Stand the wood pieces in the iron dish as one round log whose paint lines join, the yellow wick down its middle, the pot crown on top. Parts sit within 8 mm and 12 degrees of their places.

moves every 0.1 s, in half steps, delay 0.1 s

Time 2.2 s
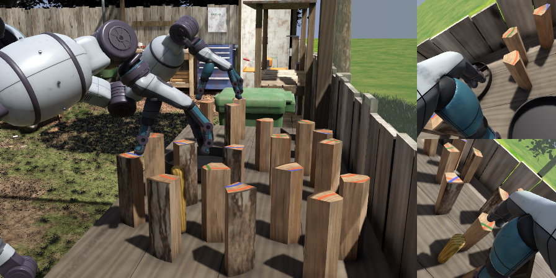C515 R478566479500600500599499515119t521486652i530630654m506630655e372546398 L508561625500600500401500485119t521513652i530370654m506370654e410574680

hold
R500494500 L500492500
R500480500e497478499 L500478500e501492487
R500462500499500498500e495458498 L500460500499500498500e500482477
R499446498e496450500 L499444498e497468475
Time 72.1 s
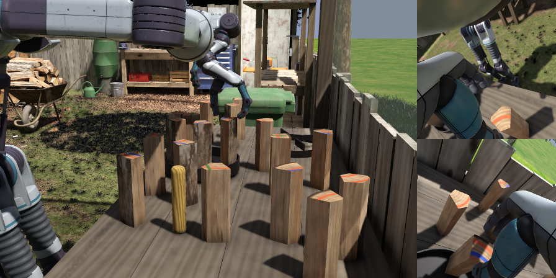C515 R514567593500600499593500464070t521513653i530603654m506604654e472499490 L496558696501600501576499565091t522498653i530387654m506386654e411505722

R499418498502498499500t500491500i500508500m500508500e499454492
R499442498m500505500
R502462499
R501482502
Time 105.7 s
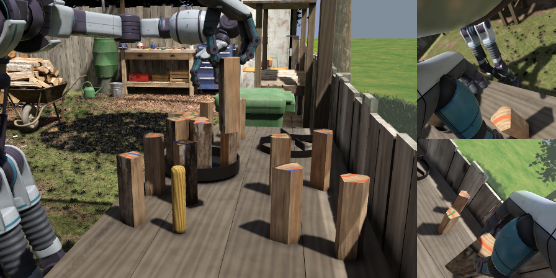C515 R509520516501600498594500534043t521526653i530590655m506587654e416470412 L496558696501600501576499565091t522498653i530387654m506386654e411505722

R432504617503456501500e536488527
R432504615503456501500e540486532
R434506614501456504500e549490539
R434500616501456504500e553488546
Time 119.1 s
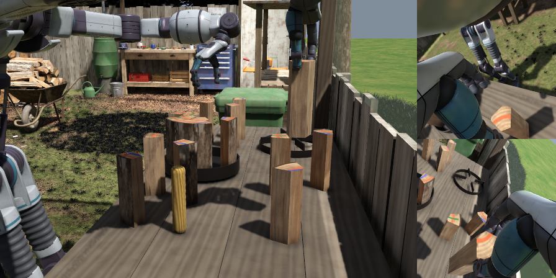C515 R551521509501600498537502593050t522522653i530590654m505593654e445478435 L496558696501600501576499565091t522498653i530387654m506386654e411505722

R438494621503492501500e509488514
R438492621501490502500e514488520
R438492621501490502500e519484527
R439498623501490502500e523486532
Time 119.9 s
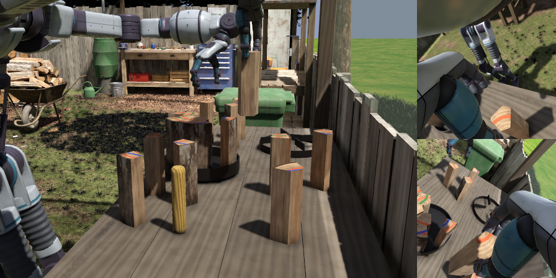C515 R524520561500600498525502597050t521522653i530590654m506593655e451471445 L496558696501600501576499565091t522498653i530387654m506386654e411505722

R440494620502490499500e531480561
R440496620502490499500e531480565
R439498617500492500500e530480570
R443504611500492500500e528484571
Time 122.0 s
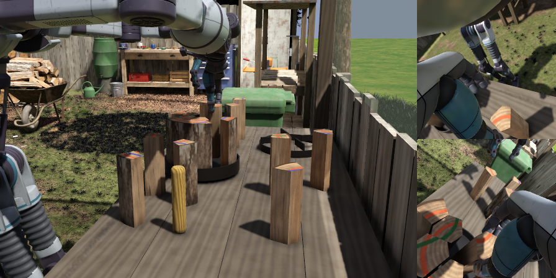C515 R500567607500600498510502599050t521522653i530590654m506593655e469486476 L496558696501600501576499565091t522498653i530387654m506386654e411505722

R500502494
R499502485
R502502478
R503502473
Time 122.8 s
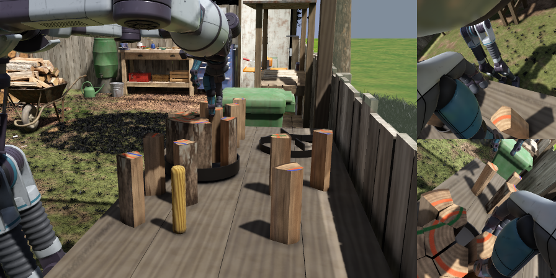C515 R501569600500600497510503599050t521522653i530590654m506593655e467488470 L496558696501600501576499565091t522498653i530387654m506386654e411505722

R501502487e497498491
R499502492
R499508496
R500516500
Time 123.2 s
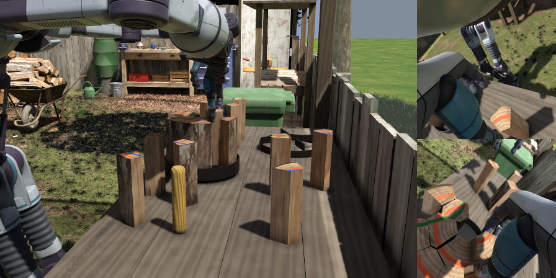C515 R501570597500600497510503599050t521522653i530590654m506593655e466487468 L496558696501600501576499565091t522498653i530387654m506386654e411505722

R500522500
R500522500
R500516500
R500510500
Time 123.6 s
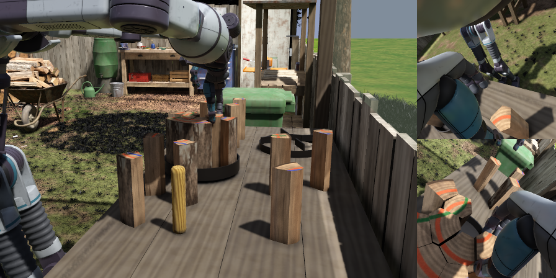C515 R501574597500600497510503599050t521522653i530590654m506593655e466490468 L496558696501600501576499565091t522498653i530387654m506386654e411505722

hold
hold
hold
hold
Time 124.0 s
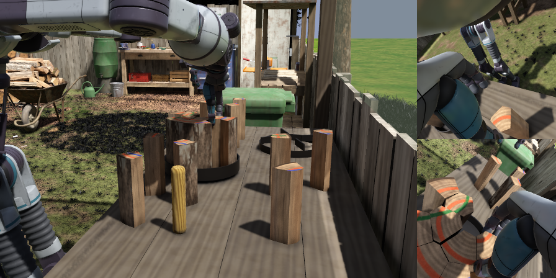C515 R501575597500600497510503599050t521522653i530590654m506593655e466491468 L496558696501600501576499565091t522498653i530387654m506386654e411505722

Rt496491499i500510500m500510500
Rt495487499i500513500m500513500
Rt496487499i500514500m500513500
R500502500t498492499i500506500m500504500
Rt500504500i500497500m500497500
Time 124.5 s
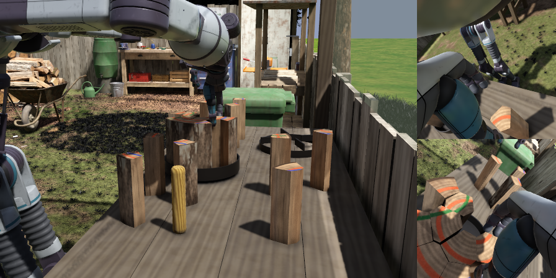C515 R501576597500600497510503599068t517513653i530600655m506603655e466491468 L496558696501600501576499565091t522498653i530387654m506386654e411505722

R500500500t501509501i500495500m500495500
Rt501510501i500496500
Ri500498500
Rt500504500
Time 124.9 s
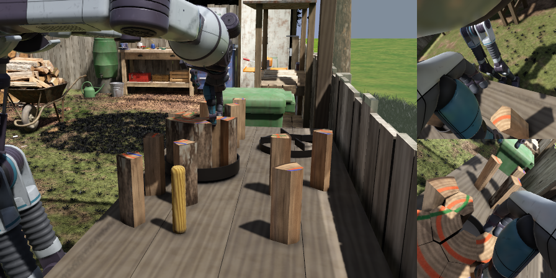C515 R501576597500600497510503599063t517517653i530599655m506602655e466491468 L496558696501600501576499565091t522498653i530387654m506386654e411505722

Rt502505500
Rt503505500
Rt504505500
Rt503502500
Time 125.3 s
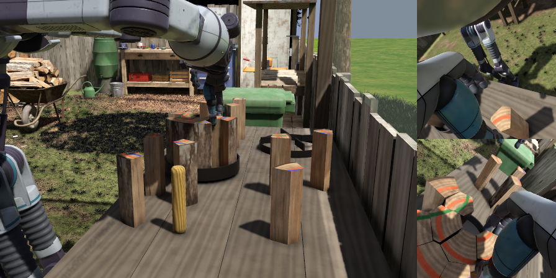C515 R501576597500600497510503599058t519522653i530598655m506601655e466491468 L496558696501600501576499565091t522498653i530387654m506386654e411505722

Rt502499500
R500494500t501491500i500502500
R500480500t500486500i500506500m500503500
R506462498t500483500i500509500m500506500e497474497
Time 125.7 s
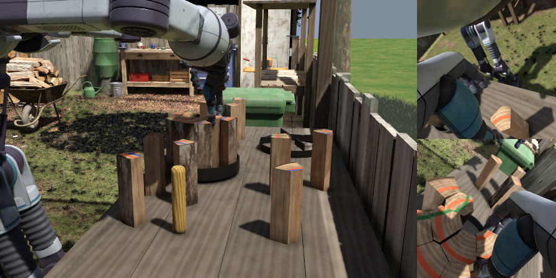C515 R501575597500600497510503599059t522520653i530598655m506601655e466491468 L496558696501600501576499565091t522498653i530387654m506386654e411505722

R519446493500506500500t500485500i500510500m500509500
R542444482500518500500t500491500i500510500m500509500
R572456471500536500500t500497500
R593466463502552499500i500503500m500503500e493456492
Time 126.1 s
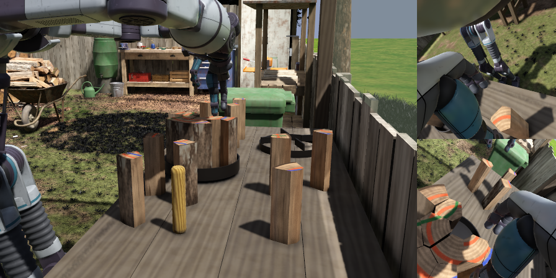C515 R506565595500600497516503599088t521502653i530610655m506610655e465485467 L496558696501600501576499565091t522498653i530387654m506386654e411505722

R599476461501562497500t500501500e493448498
R597484462501566497500e496452506
R597488462501568497500e501462515
R599490461501568497500e504472522
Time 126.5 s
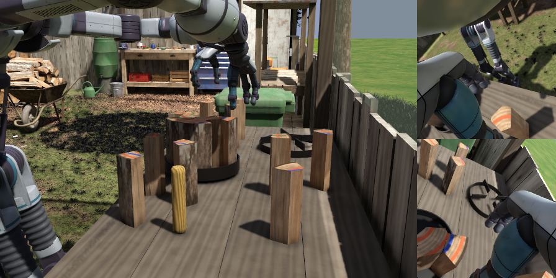C515 R526560587499600498556502583091t521502653i530613655m506613655e464476467 L496558696501600501576499565091t522498653i530387654m506386654e411505722

R601494461500570496500
R601496461499570496500
R601500461499570498500e516496549
R602502460499570498500e519498557
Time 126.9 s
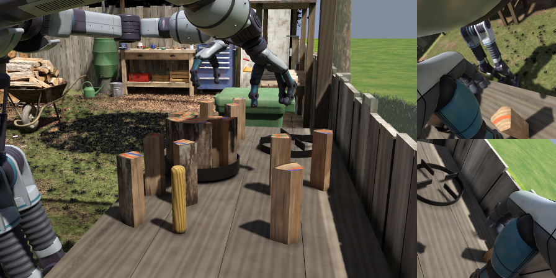C515 R545558580499600499587501550091t521502653i530613655m506613655e466472472 L496558696501600501576499565091t522498653i530387654m506386654e411505722

R607500460499568496500e521506567
R605502461499558496500e521516569
R601498462499542496500e517522564
R586500466499524496500e515524552
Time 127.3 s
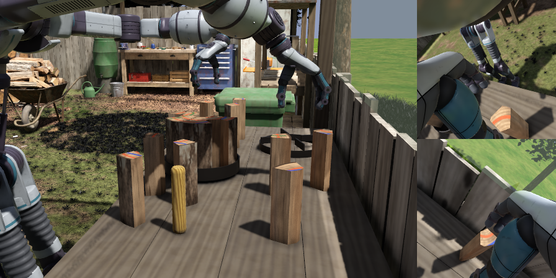C515 R570558570499600500600501497091t521502653i530613655m506613655e470474485 L496558696501600501576499565091t522498653i530387654m506386654e411505722

R557502477499510498500
R531502486
R512500493
hold
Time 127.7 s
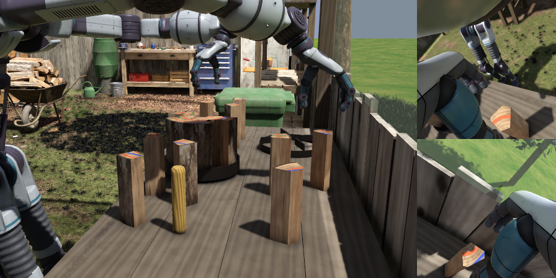C515 R584558565499600501599501486091t521502653i530613655m506613655e472478493 L496558696501600501576499565091t522498653i530387654m506386654e411505722

R498504501497500499500
hold
hold
hold
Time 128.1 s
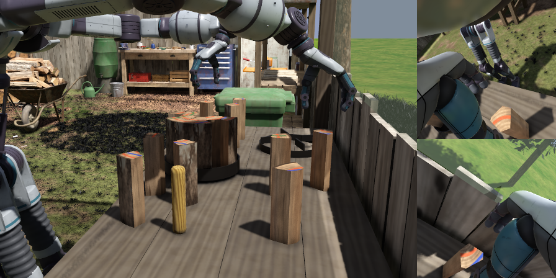C515 R584558564500600499599500486091t521502653i530613655m506613655e472478494 L496558696501600501576499565091t522498653i530387654m506386654e411505722

R500512500500502500500t500502500i500499500m500499500
R500528500500506500500t500505500i500495500m500495500
R499550503500508500500t500506500
R501562502500508500500t500505500i500495500m500495500e506528515
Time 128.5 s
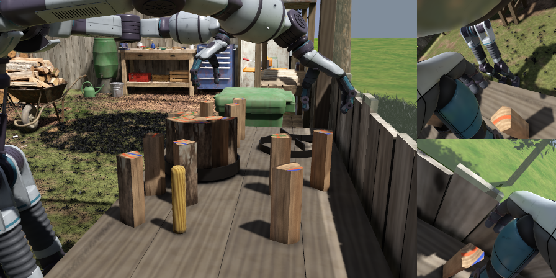C515 R584561564500600500599500484087t521504653i530612655m506611655e472480494 L496558696501600501576499565091t522498653i530387654m506386654e411505722

R501568502500506500500t500505500i500495500m500495500e506530515
R500564500499504498500t500505500i500495500m500495500e504532511
R500548500t500505500i500495500m500495500e501526508
R500530500t500505500i500495500m500495500e500518506
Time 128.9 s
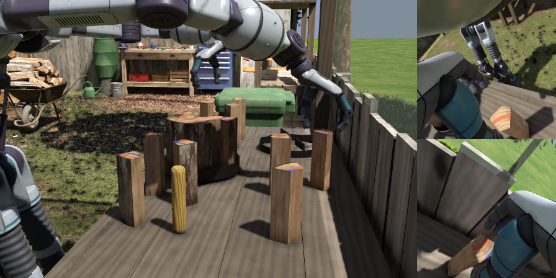C515 R584575565500600499598500479074t521511653i530605655m506605655e474487497 L496558696501600501576499565091t522498653i530387654m506386654e411505722

R500516500t500505500i500495500m500495500e500510504
Rt500504500i500495500m500495500e500504500
Rt500504500i500495500m500495500
R500500500t500504500i500495500m500495500
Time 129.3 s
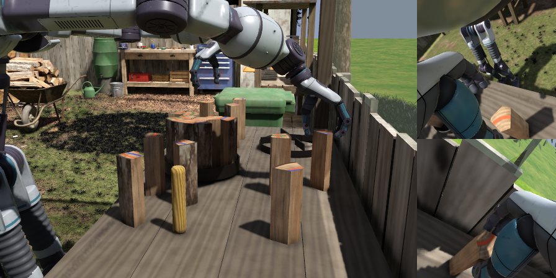C515 R584579565500600499598499479062t522516653i530599655m506598655e474489498 L496558696501600501576499565091t522498653i530387654m506386654e411505722

Rt500504500i500495500m500495500
Rt500504500i500495500m500495500
Rt500499500i500499500m500499500
Rt501512499i500493499m500496499
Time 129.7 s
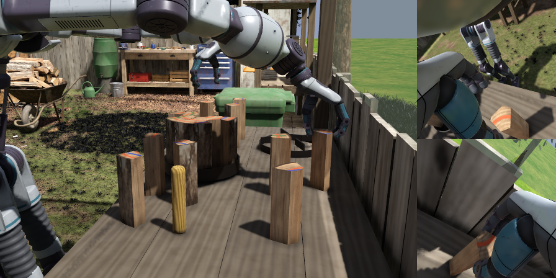C515 R584579565500600499598499479053t522520653i530593655m506593655e474489498 L496558696501600501576499565091t522498653i530387654m506386654e411505722

Rt502526496i500485497m500492498
Rt503536491i500478494m500488496
Rt502533491
Rt502535491i500475494m501486496
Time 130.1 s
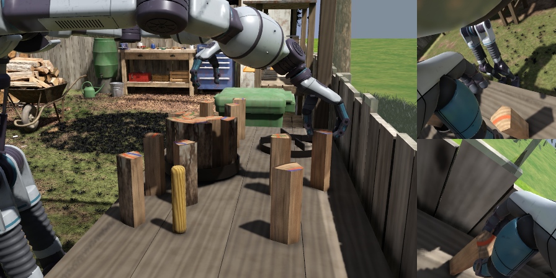C515 R584579565500600499598499479049t522523653i530592654m506592655e474489498 L496558696501600501576499565091t522498653i530387654m506386654e411505722

hold
hold
R500488500
R498470501
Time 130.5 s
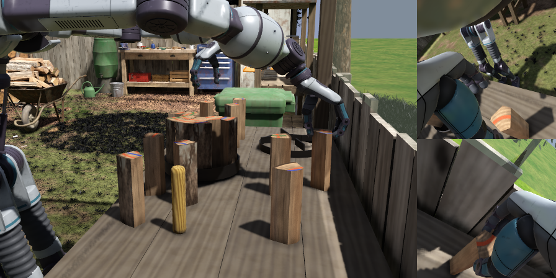C515 R584579565500600499598499479048t522523653i530591654m506592654e474489498 L496558696501600501576499565091t522498653i530387654m506386654e411505722

R496438501500498500500
R493412503500494500500e493450481
R488396507501478502500e488442468
R482392509501460502500e484446452
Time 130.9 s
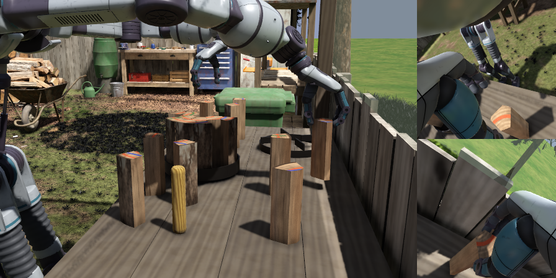C515 R584568565501600499598499481048t522523653i531591654m506592654e473483495 L496558696501600501576499565091t522498653i530387654m506386654e411505722

R477402513500446500500e484460444
R475418514500440500500e484476444
R471430515501436502500e488492449
R468436518503434501500e490502457
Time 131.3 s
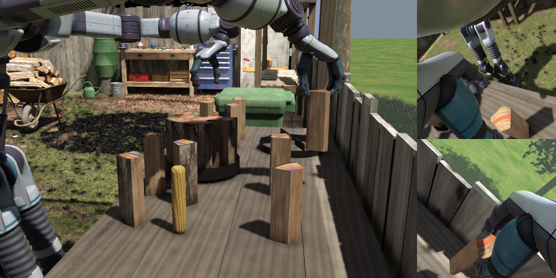C515 R579547568501600499598499518048t522523653i531591654m506592654e470474485 L496558696501600501576499565091t522498653i530387654m506386654e411505722

R463438522503434501500e491510465
R460440524501434502500e495516476
R453450528501432502500e500522487
R449456530501432502500e503526497
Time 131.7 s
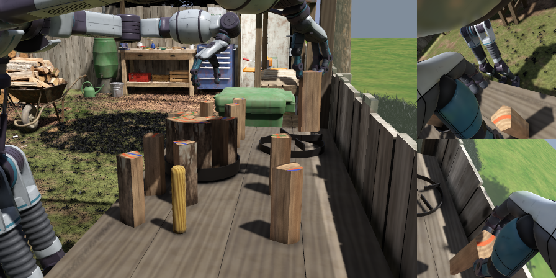C515 R571534572501600499579500562048t522523653i531591654m506592654e468475477 L496558696501600501576499565091t522498653i530387654m506386654e411505722

R446456533501432502500e505522507
R443466536501432502500e507522519
R439476538501432502500e510524528
R437476538501434502500e513518536
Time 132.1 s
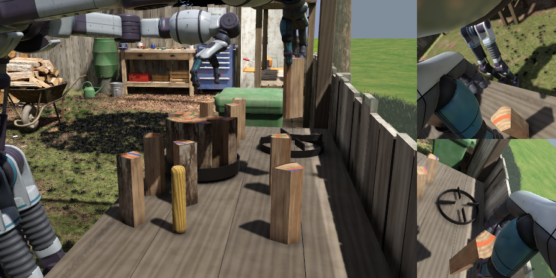C515 R559525579502600499539500592048t522523653i531591654m506592654e469479478 L496558696501600501576499565091t522498653i530387654m506386654e411505722

R436484539500434504500e514516544
R434492541499432503500e515514552
R436494541499432503500e512512555
R434492541499432503500e512508562
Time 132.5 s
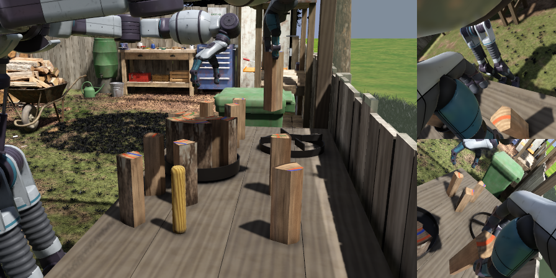C515 R546522587502600499490501600048t522523653i531591654m506592654e471483486 L496558696501600501576499565091t522498653i530387654m506386654e411505722

R432496540499432503500e511506564
R430496541499432503500e510502567
R423492546499432503500e508498567
R415496553497436503500e507500564
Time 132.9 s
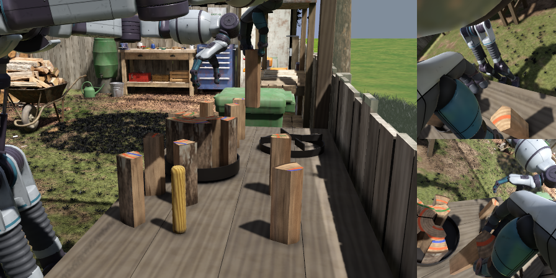C515 R532520595502600500443501582048t522523653i531591654m506592654e473484497 L496558696501600501576499565091t522498653i530387654m506386654e411505722

R406500558496450501500e505504547
R403506560498464501500e502506527
R416526548e500516511
R434554535499494503500e502532499
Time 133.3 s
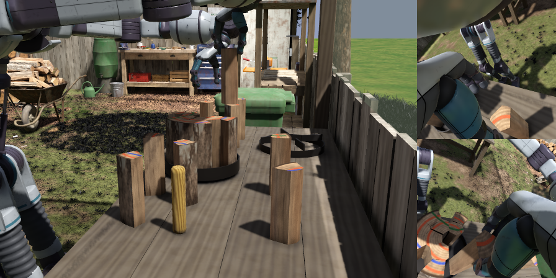C515 R513520607503600500417502556048t522523653i531591654m506592654e474484506 L496558697501600500576499565091t522498653i530387654m506386654e411505722

R461586521e502550495
R483612511e502562493
R495626504e499568492
R498628501e498568494
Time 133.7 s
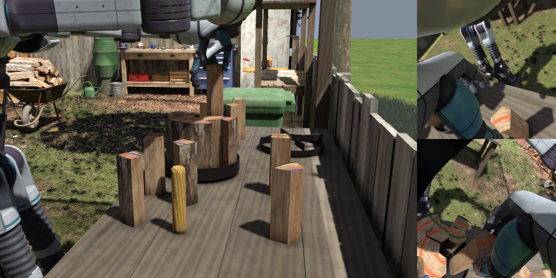C515 R503534612502600499415503553048t522523653i531591654m506592654e474493506 L495558696501600501576499565091t522498653i530387654m506386654e411505722

R496614501t503536490i499476494m500487497e497560497
R498590501e496546500
R498560501e496532500
R500540500e498522501
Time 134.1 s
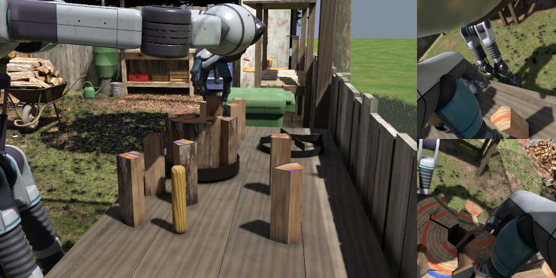C515 R503561612501600499415502553048t522523653i530591654m506591655e474506505 L496558696501600501576499565091t522498653i530387654m506386654e411505722

R500518500e497510499
Re499502498
hold
hold
